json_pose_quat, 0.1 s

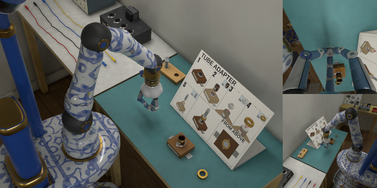R 400 20 99, -1 1 -100, 79 -61 -1, 18, tips 0 -16 146, 14 9 146, -15 9 146. Base. Camera -247 -885 1423, 37 55 -75, 84 -55 0
{"arm": {"position": [0.400, 0.020, 0.099], "rotation": [0.007, -0.898, -0.440, 0.001], "gripper": 0.018, "thumb": [0.000, -0.016, 0.146], "index": [0.014, 0.009, 0.146], "middle": [-0.015, 0.009, 0.146]}, "base": [0.000, 0.000, 0.000]}

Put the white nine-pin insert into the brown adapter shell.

{"arm": {"position": [0.416, -0.045, 0.111], "rotation": [0.005, -0.940, -0.340, 0.004], "gripper": 0.003, "thumb": [0.000, -0.004, 0.140], "index": [0.001, -0.001, 0.138], "middle": [-0.001, 0.000, 0.138]}}
